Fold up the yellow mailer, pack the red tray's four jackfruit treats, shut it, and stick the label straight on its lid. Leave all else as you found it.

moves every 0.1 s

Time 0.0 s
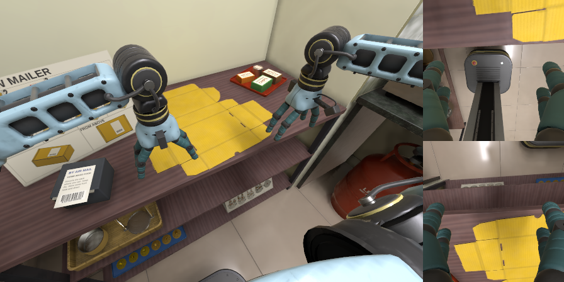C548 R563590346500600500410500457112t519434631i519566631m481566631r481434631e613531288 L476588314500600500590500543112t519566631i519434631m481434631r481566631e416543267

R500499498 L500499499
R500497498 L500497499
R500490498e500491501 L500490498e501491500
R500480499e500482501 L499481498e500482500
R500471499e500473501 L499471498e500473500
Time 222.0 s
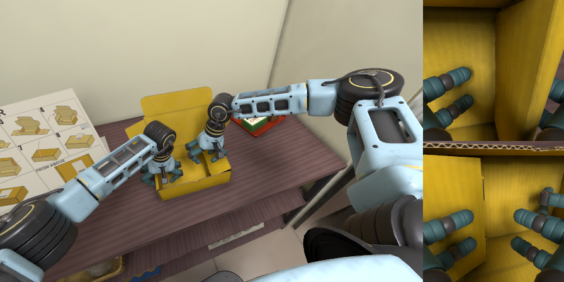C547 R496627343474596492409473470039t519473612i519528613m481528612r481472612e579550324 L458642332483598495406483470046t519531615i519469615m481469615r481531615e431581269

R501495503498500506500
R502488504495500511500t500499501
R506479506493500517500
R511474507493500520500
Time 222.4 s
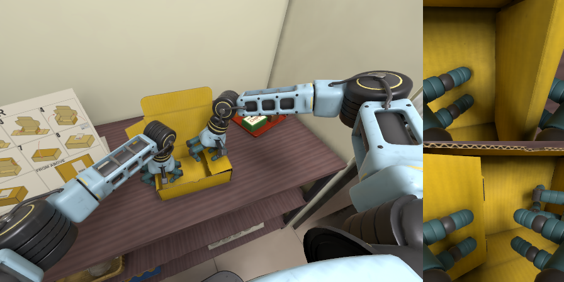C547 R497624344466593489411464471040t519472612i519528613m481528612r481472612e583551322 L458642332483598495406483470046t519531615i519469615m481469615r481531615e431581269

R518472509493500521500
R525474511494500519500t500499500
R532480513496500513500
R537488514t500499500
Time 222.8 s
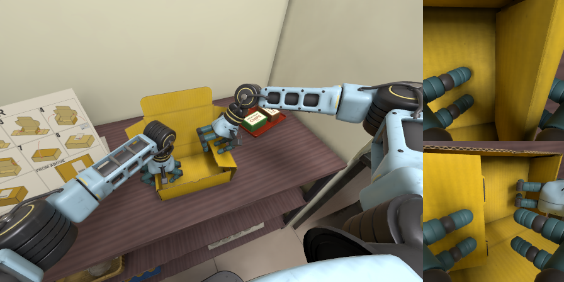C547 R503615346448584483420445474040t519472613i519528613m481528612r481472612e594553316 L458642332483598495406482470046t519531615i519469615m481469615r481531615e430581269

R539494515499500503500
R540498515
R540499515
R540500515
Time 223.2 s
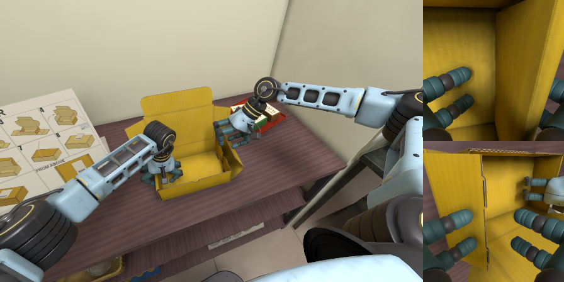C547 R515613350446582483422443475040t519472613i519528613m481528612r481472612e601554311 L458642332483598495406482470046t519531615i519469615m481469615r481531615e430581269

R538501514
R534502513t500500499
R523502510t500501500
hold
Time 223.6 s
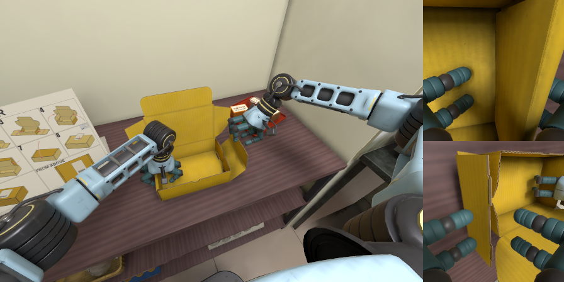C547 R526613354445582482422443475040t519472612i519528613m481528612r481472612e605554307 L458642332483598495406482470046t519531615i519469615m481469615r481531615e430581269

hold
hold
Rt500499500
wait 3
R500502503
R500503505
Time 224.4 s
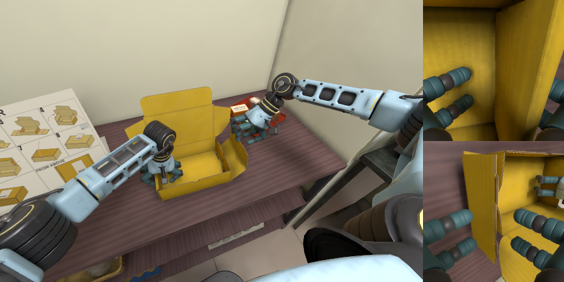C547 R527613354446582482422443475040t519472613i519528613m481528612r481472612e605554307 L458642332483598495406482470046t519531615i519469615m481469615r481531615e430581269

hold
hold
hold
hold
R509503505499500501500
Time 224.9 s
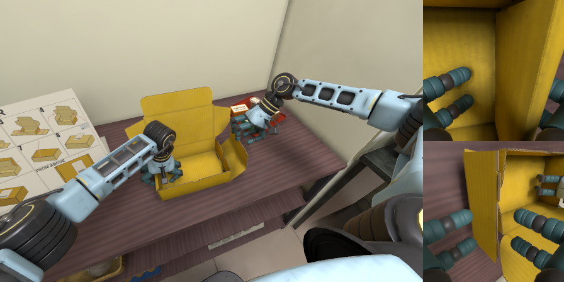C547 R527613355446582482422443475040t519472613i519528613m481528612r481472612e605554307 L458642332483598495406482470046t519531615i519469615m481469615r481531615e430581269

R519505507499500502500
R527510509498500503500
R527516509498500504500
R520526507
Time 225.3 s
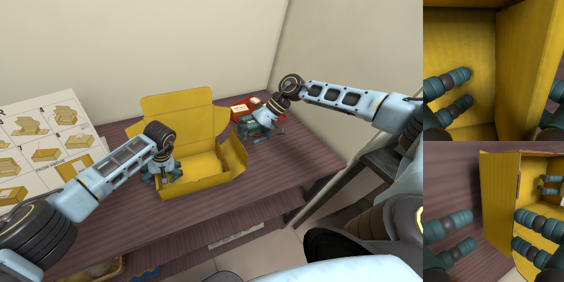C547 R534615357443580481424440475040t519472613i519528613m481528612r481472612e606555306 L458642332483598495406482470046t519531615i519469615m481469615r481531615e430581269

R510534505499500503500e497504504 Li500478504
R500538502499500503500
R493536500
R483524496
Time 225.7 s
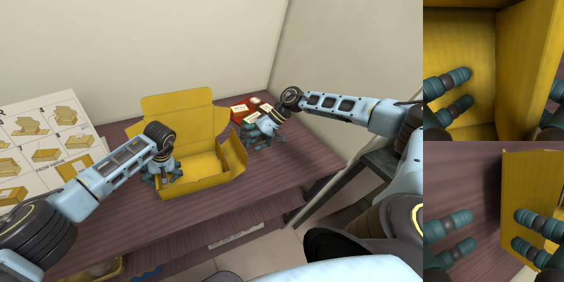C547 R536626357440578480426437476040t519472613i519528613m481528612r481472612e604557307 L458642332483598495406482470046t519531615i519469615m481469615r481531615e430581269

R474510493
R467497491
R464492490
R462492490
